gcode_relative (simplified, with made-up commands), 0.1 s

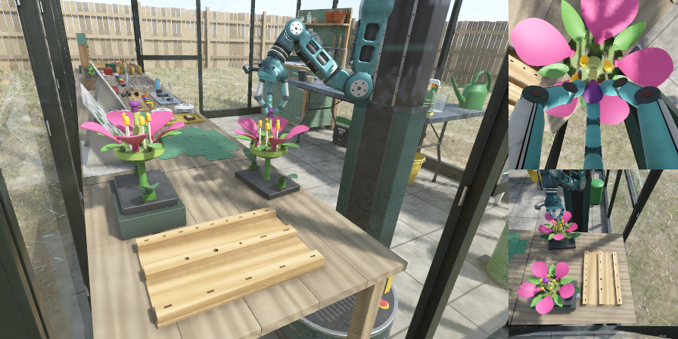R 310 -149 273, 0 1 -100, -100 -1 0, 21, tips 0 -20 152, 16 9 152, -15 9 152. Base. Camera 933 642 509, -53 -74 -41, -82 57 4

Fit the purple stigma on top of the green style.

G91 G1 X0.2 Y-0.1 Z-3.1 A0.0 B0.0 C0.0 S5.4
M100 (index) 0.0 0.0 -1.0
